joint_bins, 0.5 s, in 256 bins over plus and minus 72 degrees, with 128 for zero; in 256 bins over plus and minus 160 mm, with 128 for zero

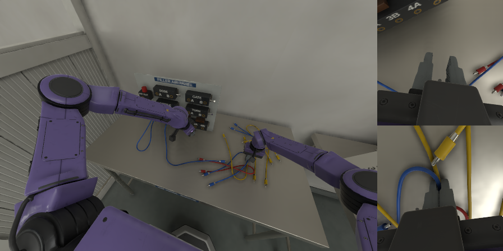R joints 91 22 56 65 86 70 -159, 603 -174 12, 3 0 -100, -3 -100 0, 5. L joints 125 38 38 108 -86 -42 49, 575 178 152, 46 -13 -88, -51 -85 -14, 25. Torso joints 823. Base. Head 20 46. Camera 124 28 691, 66 24 -72, 34 -94 0

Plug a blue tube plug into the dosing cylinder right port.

128 128 128 128 128 128 128 0 100 113 150 111 150 136 74 68 128 128 128 128 128 128
